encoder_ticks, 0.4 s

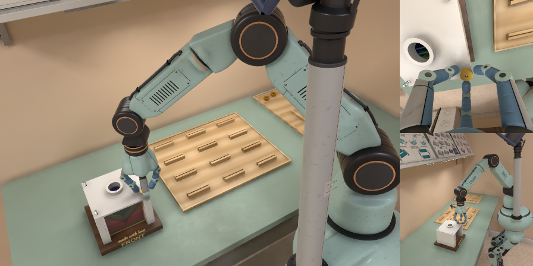R joints -52 33 95 -8 48 -171, 317 420 157, 0 1 -100, -68 -74 -1, 32, tips 0 -24 146, 21 12 147, -21 12 146. Torso joints 273. Base. Camera -340 584 876, 69 -37 -62, -49 -87 -4
1462,2418,3124,1961,2591,101,32,0,-24,146,21,12,147,-21,12,146,273,0,0,2048

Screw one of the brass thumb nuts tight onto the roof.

1462,2418,3124,1962,2591,108,22,0,-19,146,17,9,147,-17,10,146,273,0,0,2048
